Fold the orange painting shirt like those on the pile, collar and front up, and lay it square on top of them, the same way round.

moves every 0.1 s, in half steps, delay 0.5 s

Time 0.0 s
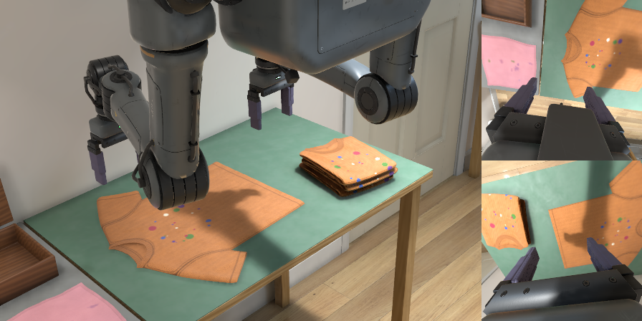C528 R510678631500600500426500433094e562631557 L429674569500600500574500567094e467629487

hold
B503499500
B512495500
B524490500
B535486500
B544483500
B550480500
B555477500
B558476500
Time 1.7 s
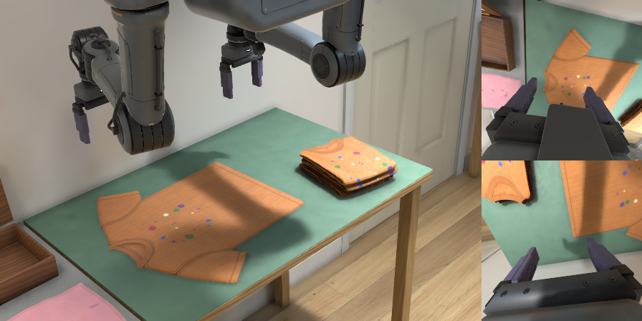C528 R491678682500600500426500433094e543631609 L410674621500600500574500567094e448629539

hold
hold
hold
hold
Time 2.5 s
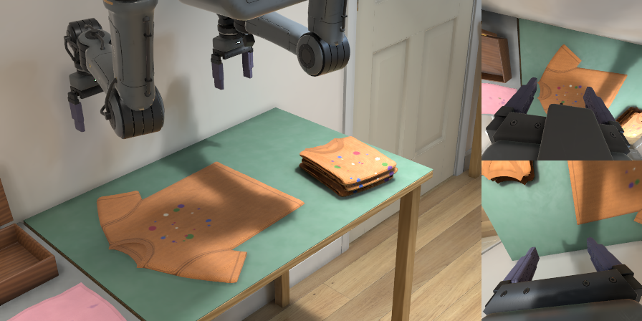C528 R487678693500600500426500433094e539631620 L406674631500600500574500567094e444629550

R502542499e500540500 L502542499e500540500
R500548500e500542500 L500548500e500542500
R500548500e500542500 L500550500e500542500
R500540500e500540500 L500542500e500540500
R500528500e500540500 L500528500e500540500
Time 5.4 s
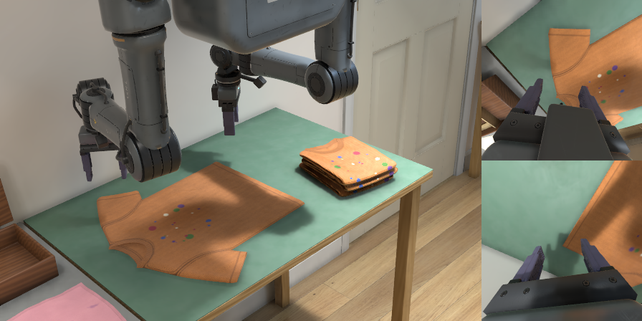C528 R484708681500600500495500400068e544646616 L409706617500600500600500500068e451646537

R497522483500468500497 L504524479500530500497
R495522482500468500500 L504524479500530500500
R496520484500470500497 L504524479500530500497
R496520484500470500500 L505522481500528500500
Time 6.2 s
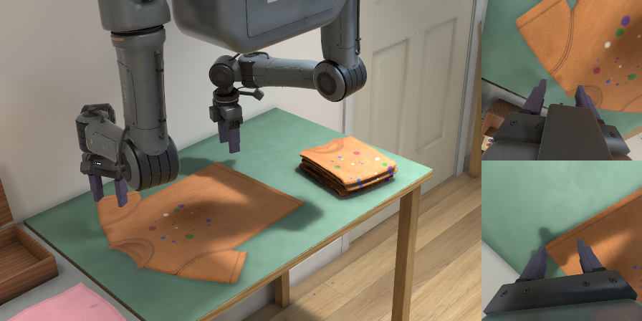C528 R482718673501600500544500410055e549646619 L411717607500600500588500453055e450646529

R496514489500478500500 L504516486500520500500
R499508494 L502508492500512500500
R499504498500496500497 L501502497500504500497
R500500500500500500497
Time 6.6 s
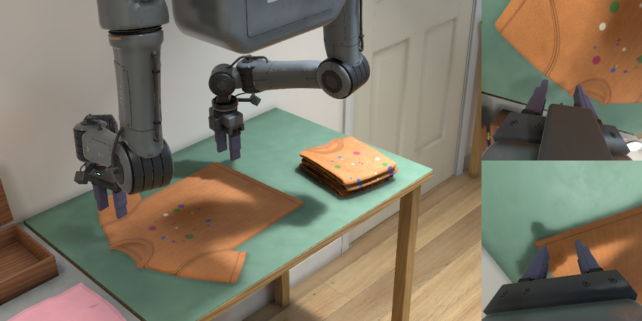C528 R481722670501600500563500422052e551645623 L412722603500600500577500436052e447645525

hold
R500500500
hold
hold
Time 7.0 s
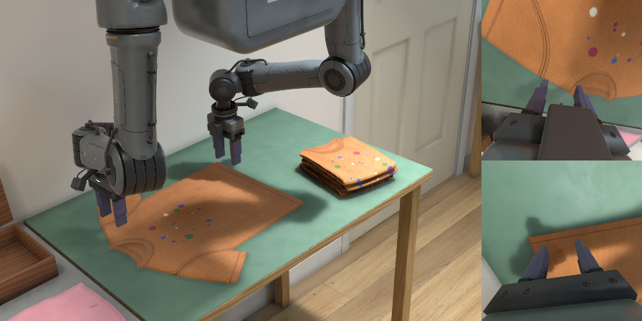C528 R480724668501600500570500429052e552645625 L413724601499600500570500429052e445645523

hold
R500510500 L500510500
R500520500499500503500 L500520500
R500526500 L498528501
R500528500 L498530501501500497500
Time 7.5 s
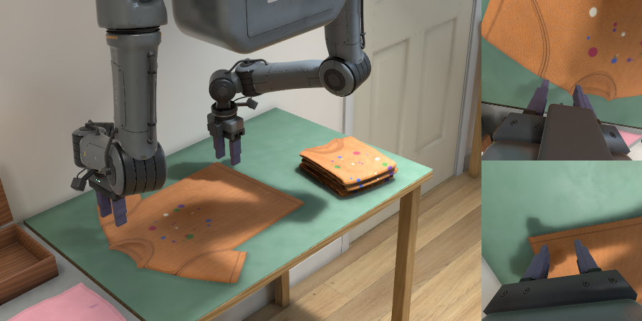C528 R480724668501600500570500429049e552645625 L413724601499600500570500429049e445645523

R500526500 L498526501
R500522500500498500500 L501522502
R500514500
L500504500
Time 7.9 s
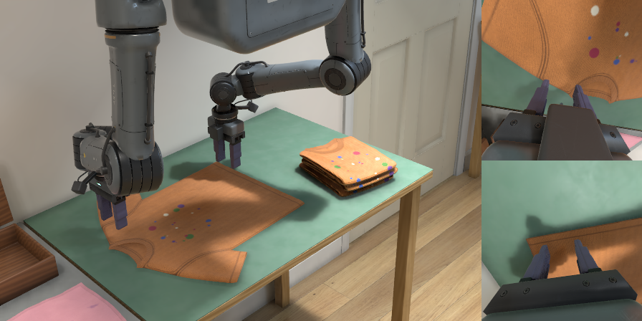C528 R480728668500600500570500429049e553645627 L413728601499600500570500429049e443645523

hold
hold
hold
R500502500
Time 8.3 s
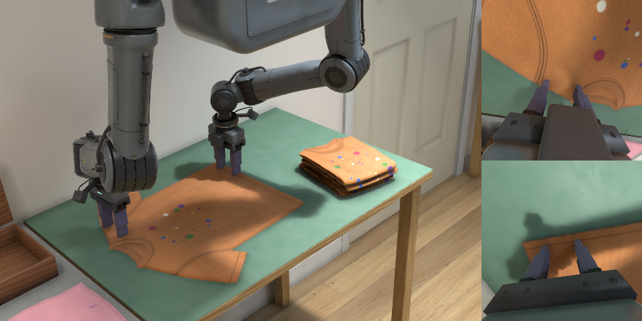C528 R480733668500600500571500429049e552645630 L413733601501600500570499429049e441645524

R500504500 L500502500
R500504500 L500504500
R500504500
R500504500 L500502500
R500504500 L500502500
R500506500 L500504500
R500506500
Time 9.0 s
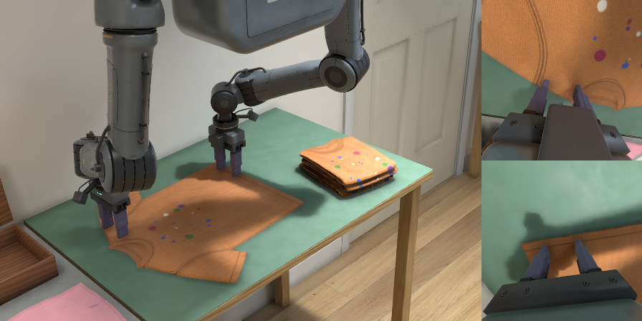C528 R480733668500600500571500429049e552645630 L413733601501600500570500429049e441645524

R500506500 L500502500
R502506499 L500502500
hold
hold
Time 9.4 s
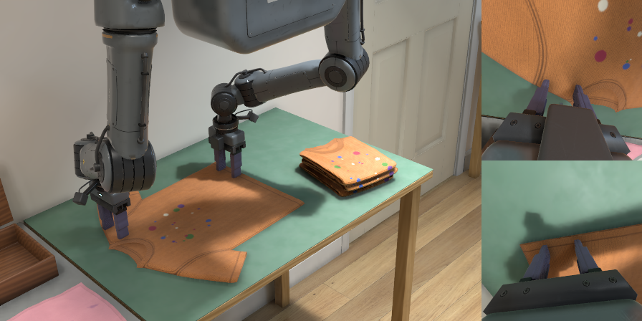C528 R480734668500600500571500429049e552644630 L413734601501600500570500429049e441645525

hold
L500502500
L500504500
hold
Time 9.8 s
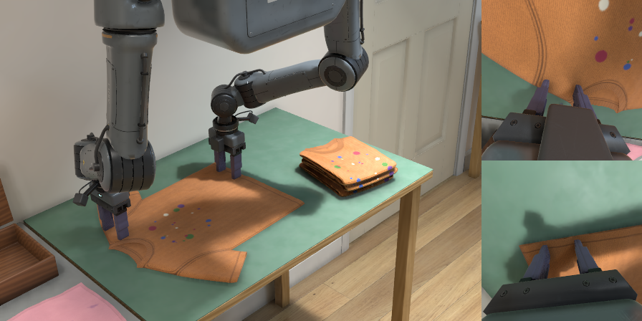C528 R480735668500600500571500429049e552644631 L413734601501600500570500429049e440645525

R502506499 L500502500
L500504500
R502504499
hold
L502504499
hold
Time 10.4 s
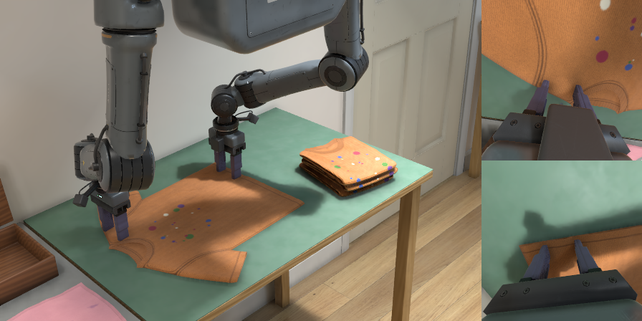C528 R480735668500600500571500429049e552644631 L412735601501600500570500429049e440645525

hold
hold
R502506499 L502506499
hold
hold
R502504499500500500496 L502504499500500500496
hold
L502504499500500500496
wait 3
R502506499500500500496 L501506497500500500495
R502506496 L502506496
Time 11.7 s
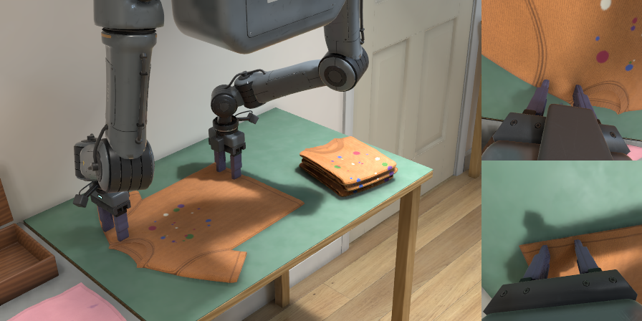C528 R480735668500600500571500429049e552644631 L412735601501600500570500429049e440645525

R506504494500500500496 L506504494500500500496
R506506494 L505506493
R506506494500500500496 L505506493500500500497
R507506492 L507506492
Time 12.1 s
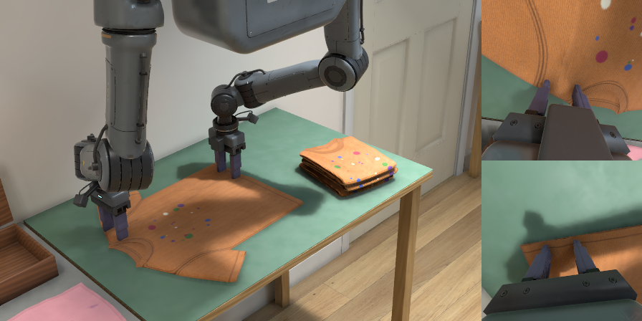C528 R480735668500600500571500429045e552644631 L412735601501600500570500429046e440645525

R507506492500500500496 L507506492498500501495
R507506492 L507506492
R508506493497500499496 L507506492500500500497
R508506493 L507506492
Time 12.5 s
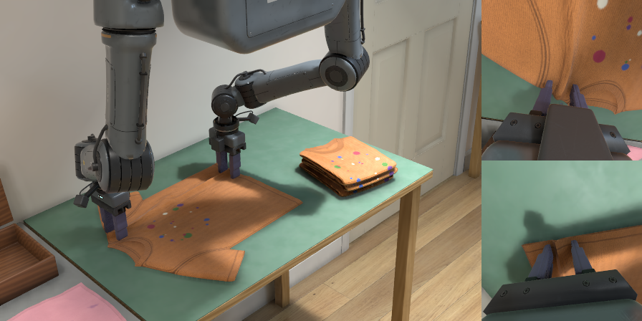C528 R481735668499600500571501429034e553644631 L413735601500600501570500429034e440645524

R507506492500500500496 L507506492499500498495
R508506491 L507506492
R507508492500500500496 L507506492500500500497
R508506493 L507506492
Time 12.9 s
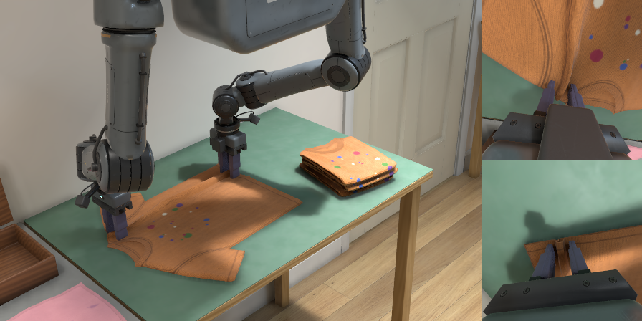C528 R481735667499600500571501429025e554644630 L413735600500600500570500429026e440644523

R508506493499500498495 L507506492498500501496
R508506491 L508506491
R507506492500500500494 L507506492499500498493
R509506492498500501494 L507506492499500498493
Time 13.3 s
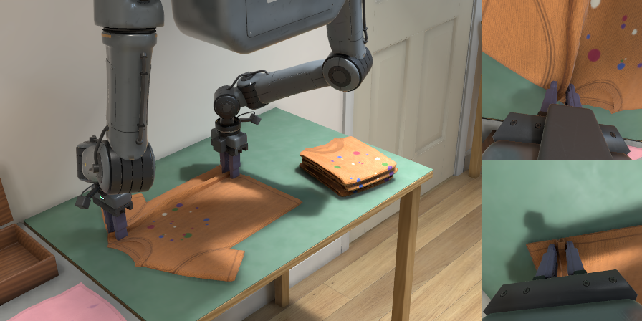C528 R482735666499600500571501429018e555644630 L414735600500600501570500429018e441644522

R509508492 L508506493
R510506490 L510506490
R512506489 L510506490
R509508492 L508506491
